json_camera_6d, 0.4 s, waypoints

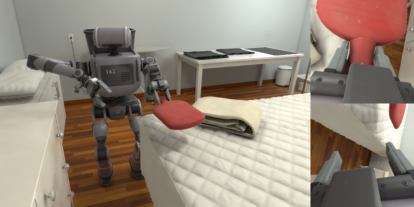R -273 -29 1275, 75 64 -18, 45 -69 -56, 94. L 48 -4 1235, 29 90 -33, -91 15 -39, 55. Camera 1418, -1 -93 -38
{"right": {"position": [-0.273, -0.029, 1.275], "rotation": [0.480, -0.339, 0.809, 0.453, -0.694, -0.559], "gripper": 0.094}, "left": {"position": [0.048, -0.004, 1.235], "rotation": [0.305, -0.408, -0.860, -0.909, 0.146, -0.391], "gripper": 0.055}}

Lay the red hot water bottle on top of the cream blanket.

{"right": {"position": [-0.273, -0.029, 1.276], "rotation": [0.480, -0.338, 0.809, 0.453, -0.694, -0.559], "gripper": 0.094}, "left": {"position": [0.182, -0.054, 1.290], "rotation": [0.482, -0.479, -0.734, -0.731, 0.243, -0.638], "gripper": 0.047}}
